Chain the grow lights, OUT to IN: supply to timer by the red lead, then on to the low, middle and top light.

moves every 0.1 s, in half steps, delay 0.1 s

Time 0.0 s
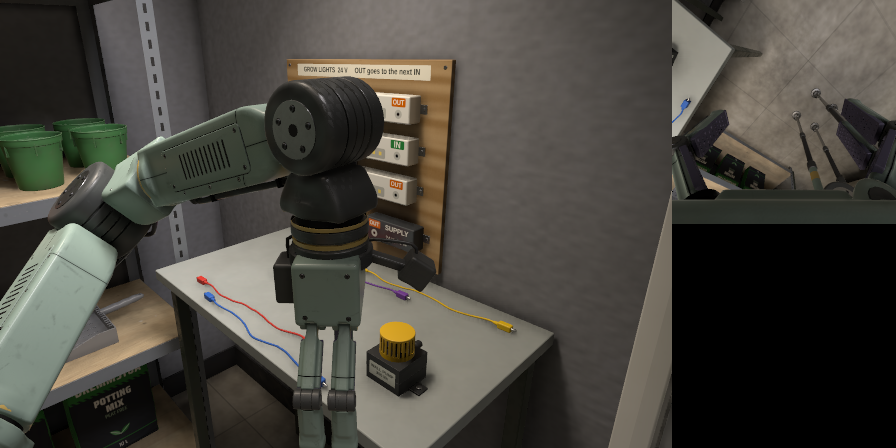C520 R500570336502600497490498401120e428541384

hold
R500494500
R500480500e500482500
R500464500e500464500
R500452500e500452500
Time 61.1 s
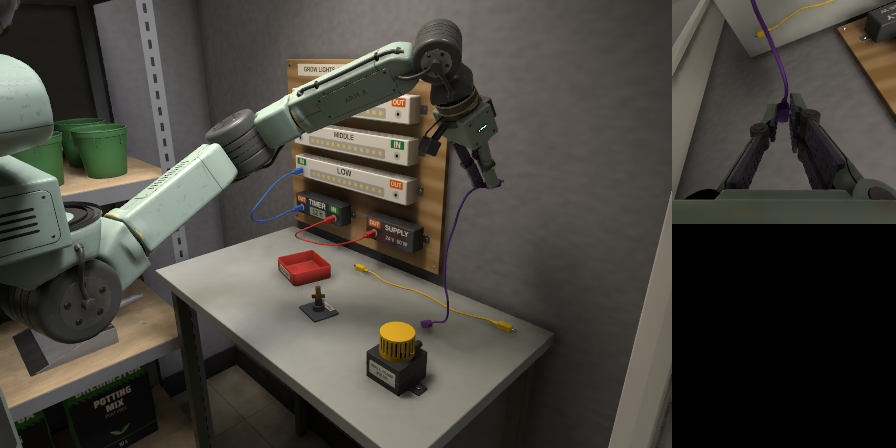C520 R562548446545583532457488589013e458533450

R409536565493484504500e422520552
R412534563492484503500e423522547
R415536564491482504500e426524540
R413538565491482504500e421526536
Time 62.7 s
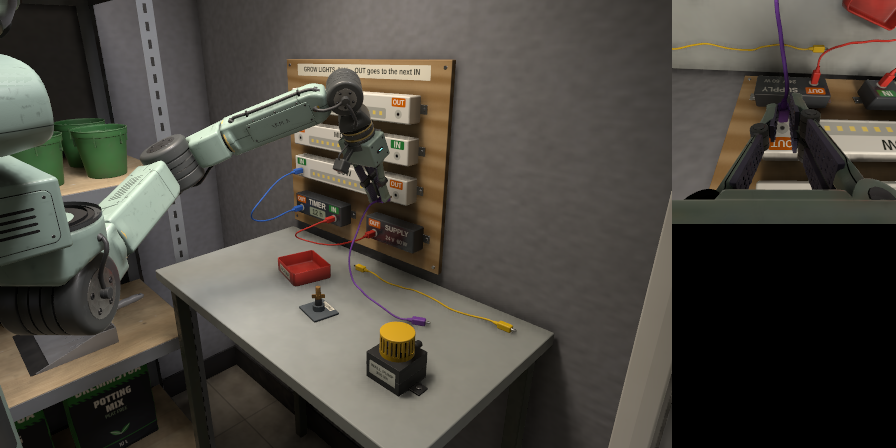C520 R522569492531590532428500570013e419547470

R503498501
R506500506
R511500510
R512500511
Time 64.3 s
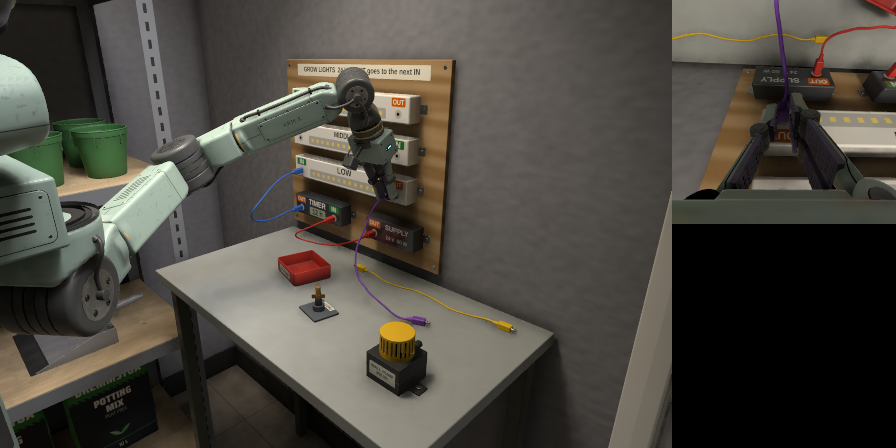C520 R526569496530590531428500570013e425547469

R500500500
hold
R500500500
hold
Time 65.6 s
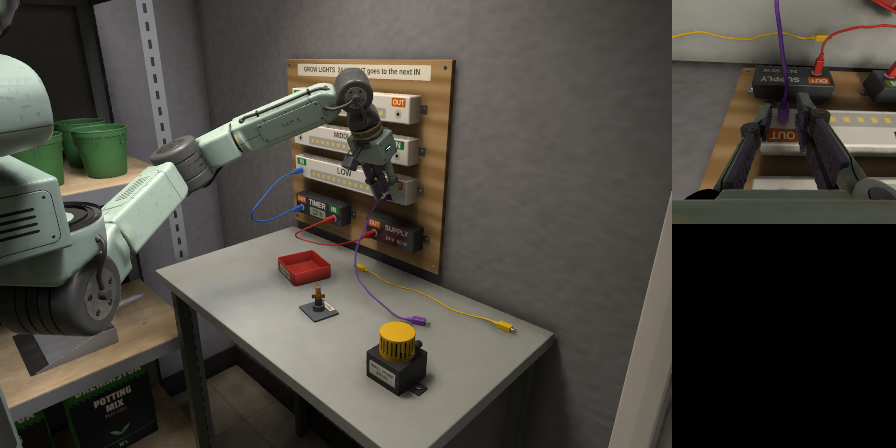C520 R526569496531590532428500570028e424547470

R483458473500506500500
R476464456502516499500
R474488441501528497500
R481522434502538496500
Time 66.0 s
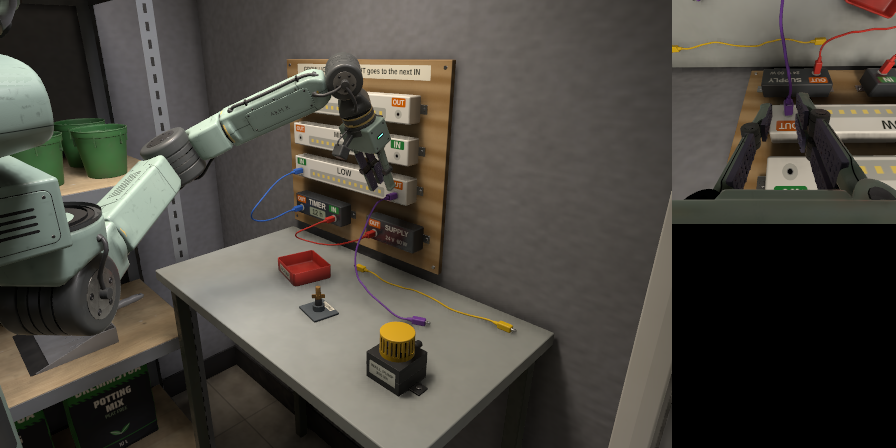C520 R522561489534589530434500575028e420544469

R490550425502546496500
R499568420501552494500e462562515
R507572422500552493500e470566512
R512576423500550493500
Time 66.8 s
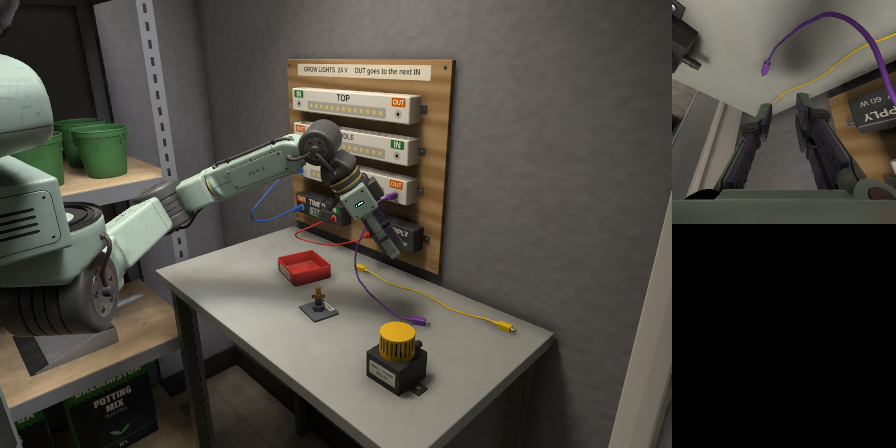C520 R526589458554584500500500600028e410569474

R543568470498548494500
R540568481500542496500
R530566491498530497500
R517556496499516498500
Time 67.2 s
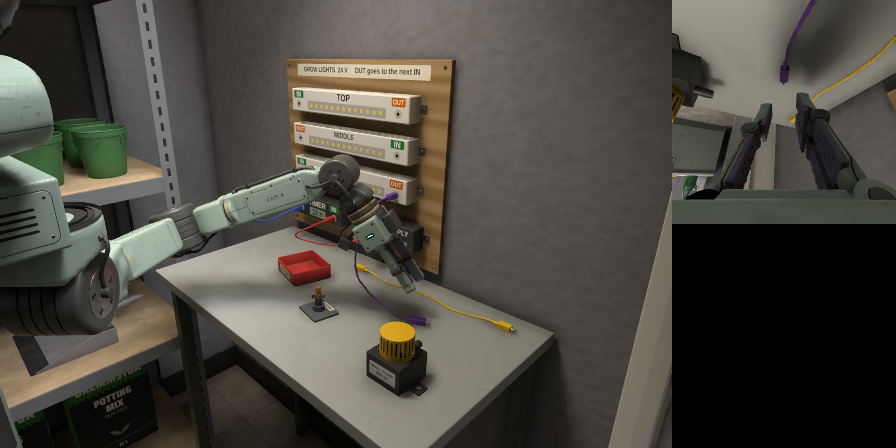C520 R534603452553582481533500594028e416582473

R504538500
R500518500
hold
hold
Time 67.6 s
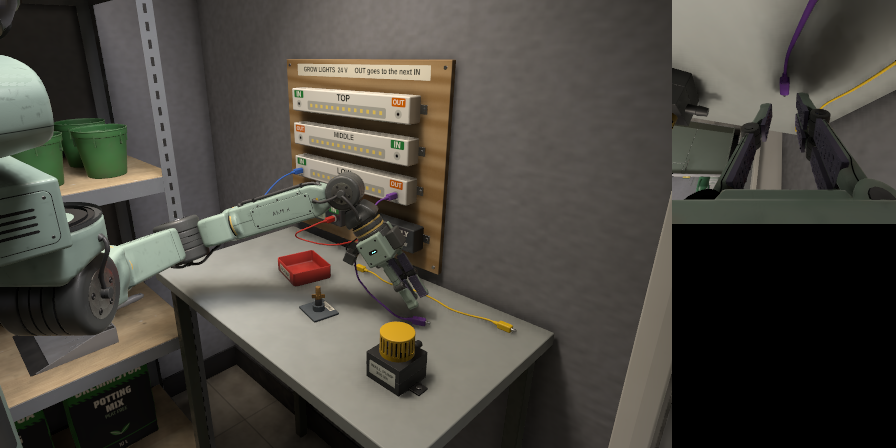C520 R536610452553582478537501593028e417588471

R500514500e493504500
R500528500502500499500e492510498
R501534502e491518496
R499532503e493516497
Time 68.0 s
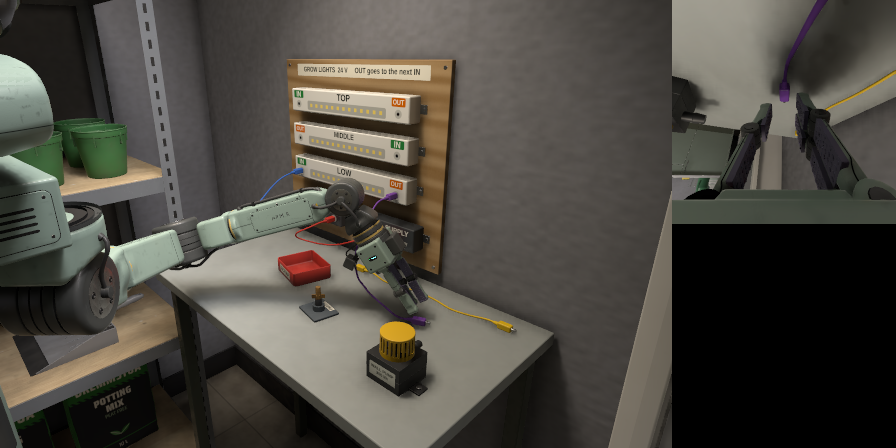C520 R536614452553582479537500593028e416589471

R498526501
R500518500
hold
R500502500
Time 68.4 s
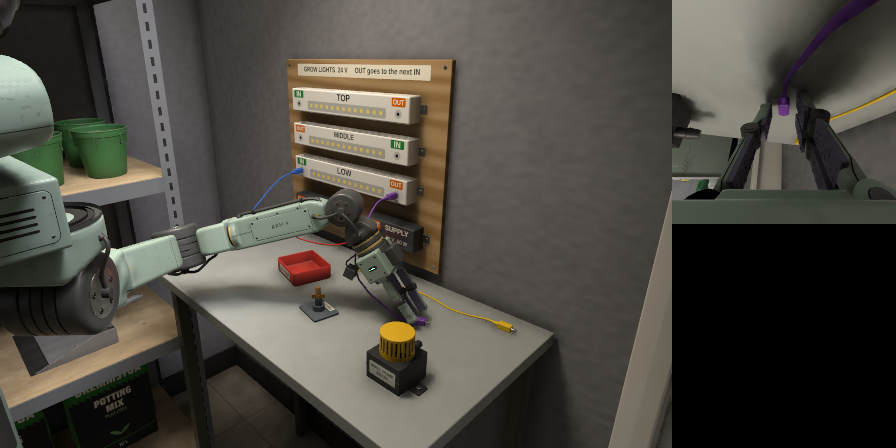C520 R536619452553582479537500593028e416592471

R500500500500500500472
hold
hold
hold
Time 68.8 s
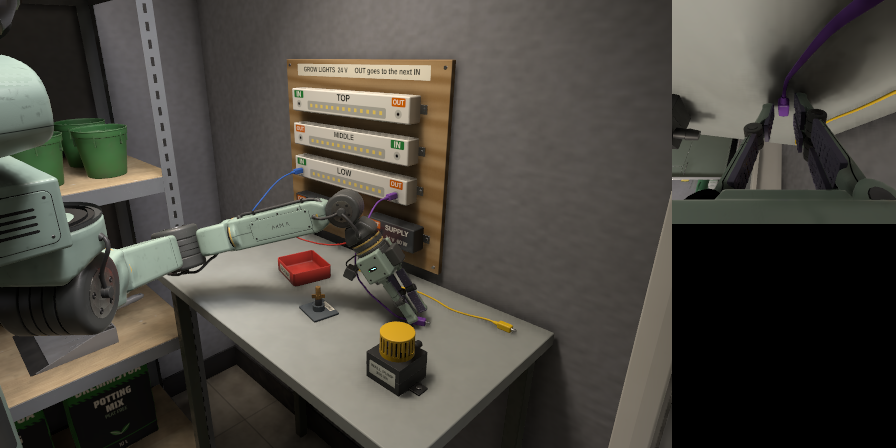C520 R536619452553582479537500593020e416592471

hold
hold
hold
hold
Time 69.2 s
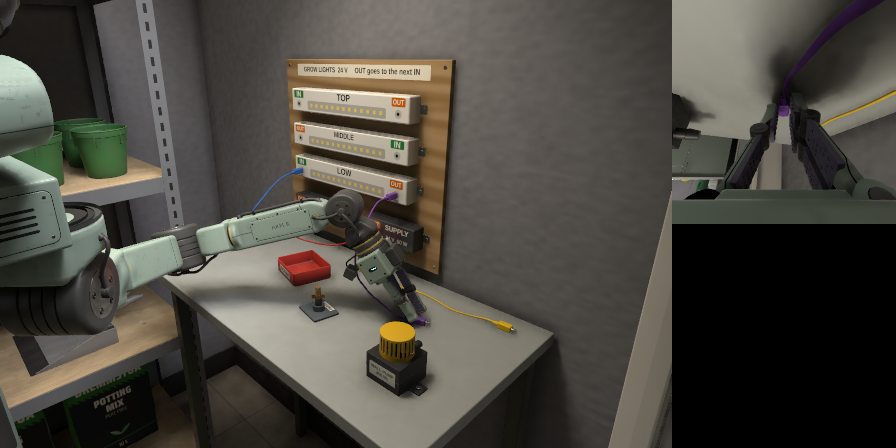C520 R536619452553582479537500593013e416592471

hold
hold
R500478500
R498454501
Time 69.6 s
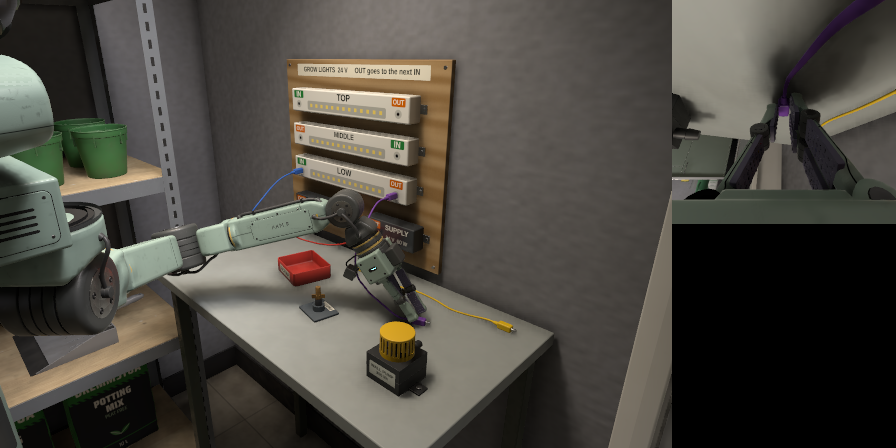C520 R536619452553582479537500593013e416592471

R494430506500492500500
R488418515497484499500e492452510
R481412526497472499500
R472410534498462501500
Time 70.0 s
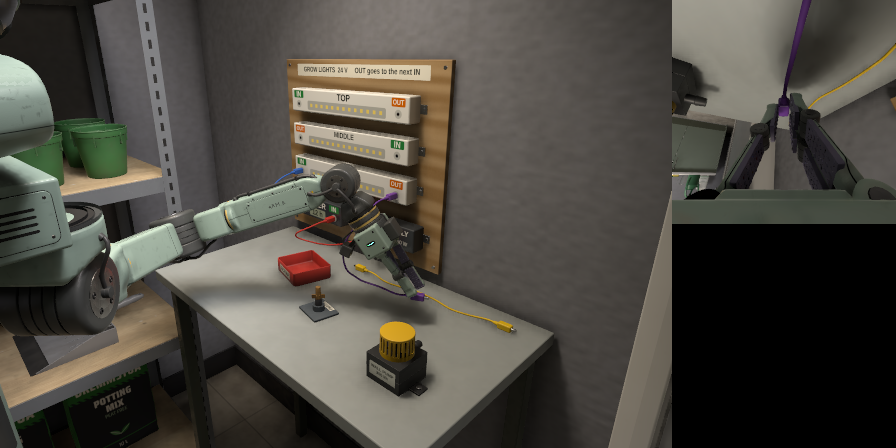C520 R534603455555582483529501596013e416585472

R468412539498456501500
R466412543496454500500e474438505
R465412546496452500500
R465412546498452501500
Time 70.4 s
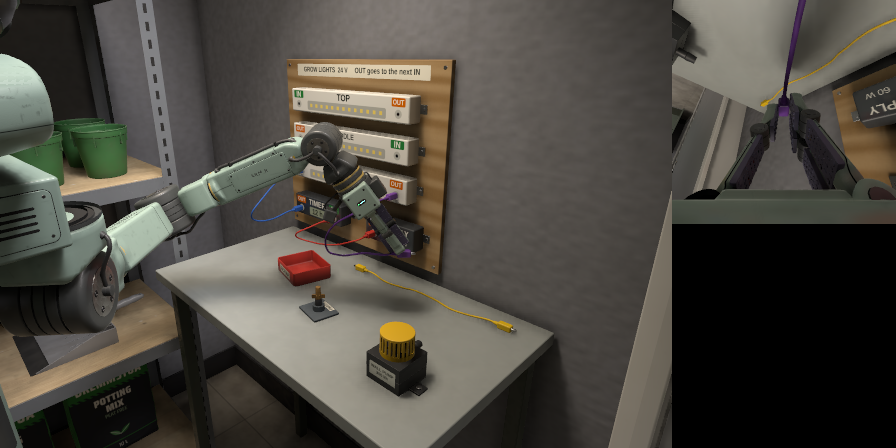C520 R527584463558582500497503600013e410573474

R467410545497452499500e483430496
R466410543497454499500e486426493
R464410544497452499500e486426490
R465410546497452499500
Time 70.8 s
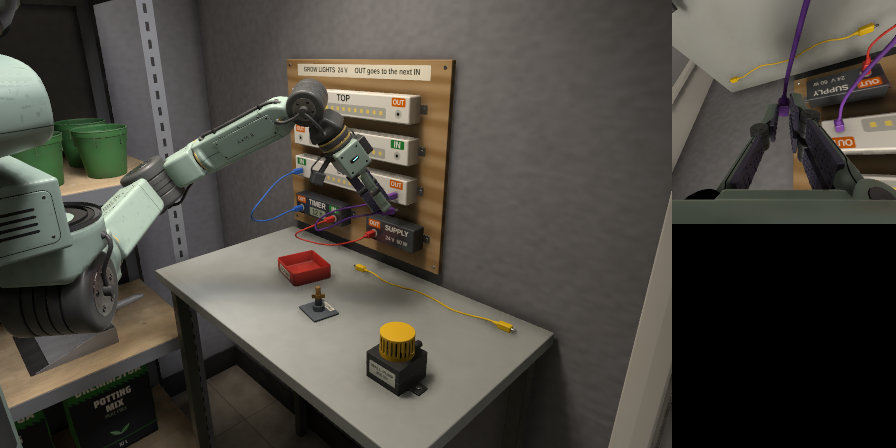C520 R519565473555582518462505593013e406558473

R470416545497454499500
R479424549499458498500
R506446551500470500500
R530470554500482500500e538468490
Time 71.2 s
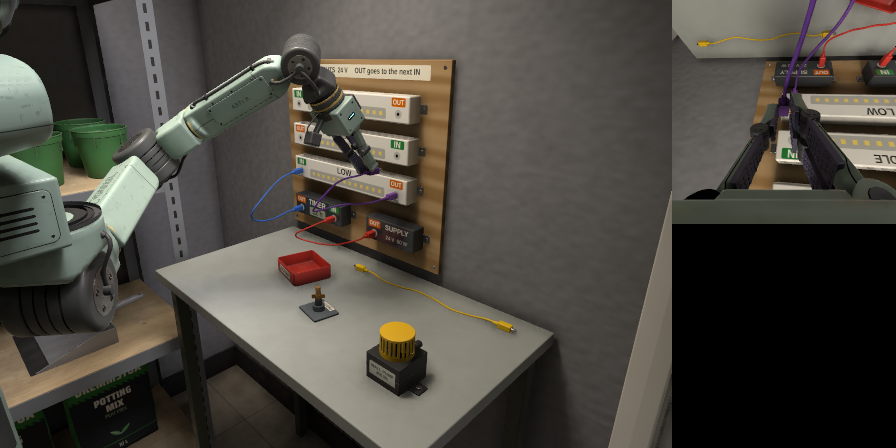C520 R514548483547582533435507576013e406544470

R538488549e538480492
R533496536502498499500
R519500519
hold
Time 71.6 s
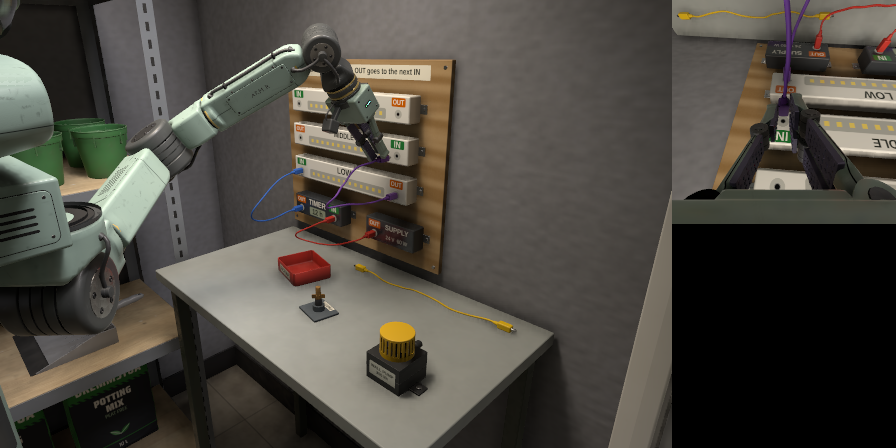C520 R521545492545582535431507572013e414540468

R501500502
hold
hold
R506500506
R511500510
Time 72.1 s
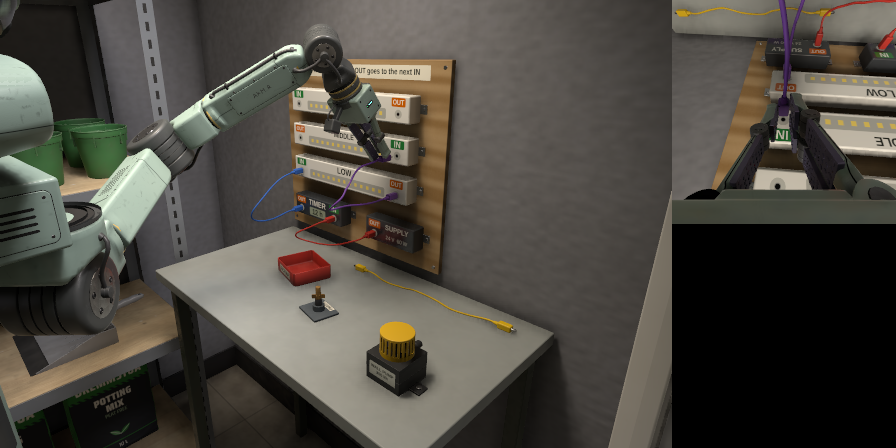C520 R521545492545582535431507572013e415540468

R512500511
R511500510
R510500508
R510502508
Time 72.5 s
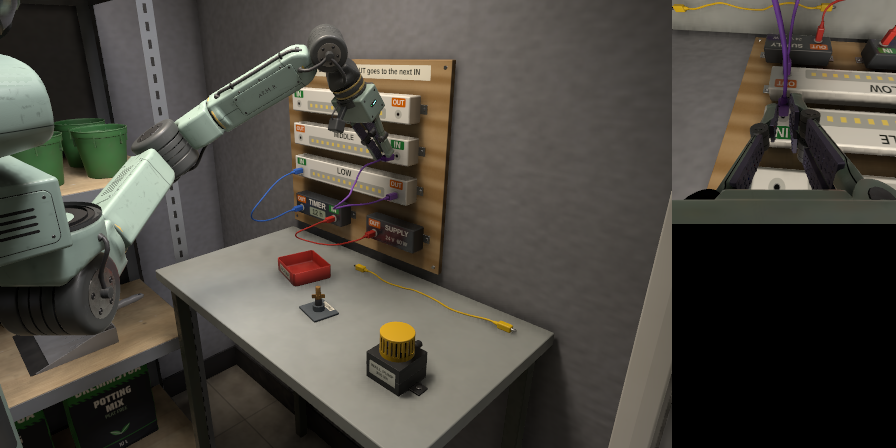C520 R524545494545582535431507572013e417540468

R508502509
R508504509
R511504510
R512506511
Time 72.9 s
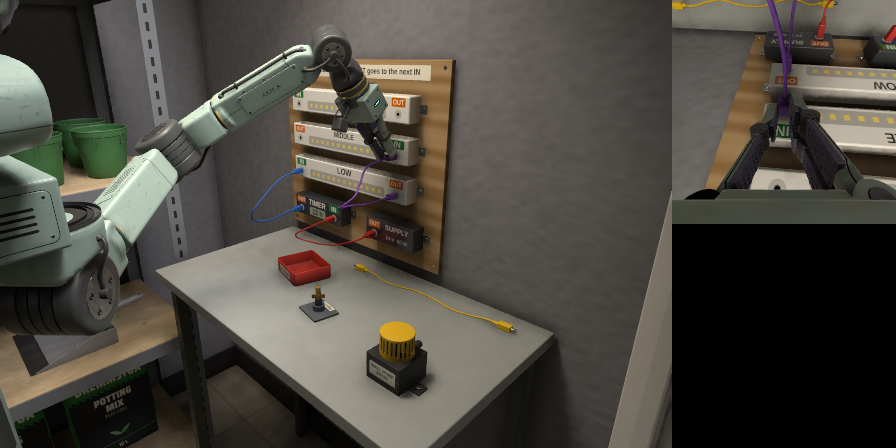C520 R525545495545582535431507572013e419540468

R513508513
R513510513
hold
R509508511
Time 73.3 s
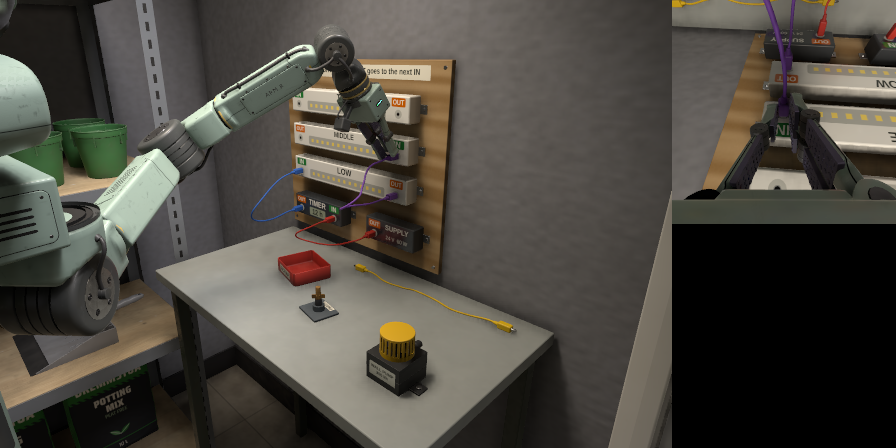C520 R526545496545582535431507572013e421540468

R503504505
R498500501
R497498499
R497498499
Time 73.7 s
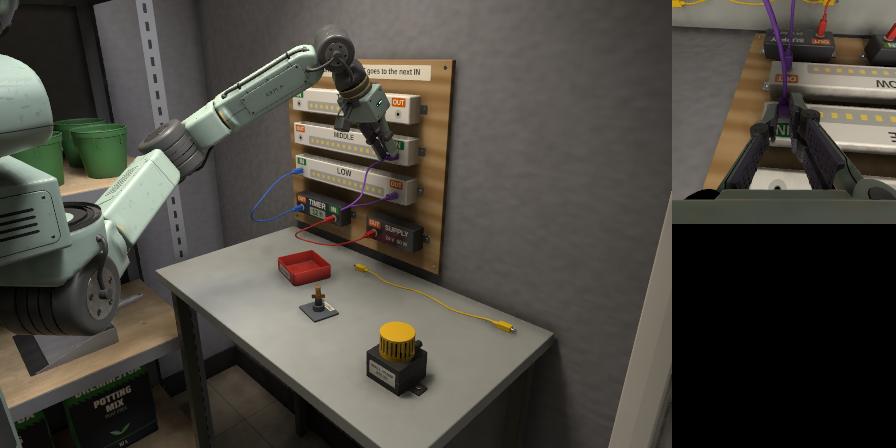C520 R526545496545582535431507572013e420540468

hold
hold
R497498499500500500515
hold
hold
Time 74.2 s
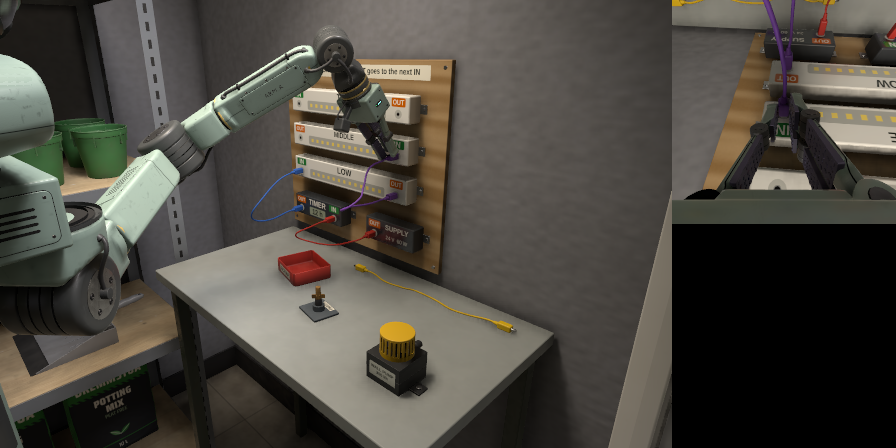C520 R526545496545582535431507572013e420540468

hold
hold
hold
R494488494e495488496
